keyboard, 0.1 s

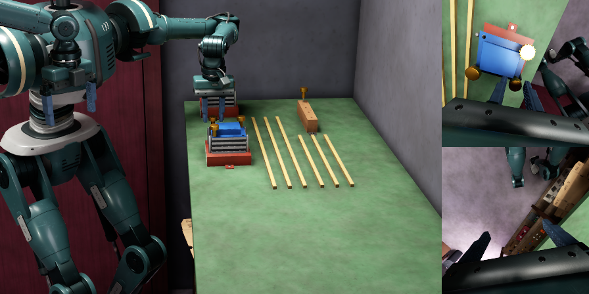R -349 572 1539, 0 100 0, 65 0 76, 110. L -20 710 1881, -2 100 2, -99 -1 -15, 34. Base. Camera 1623, 0 39 92, 100 0 0

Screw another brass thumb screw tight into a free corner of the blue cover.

L> q12
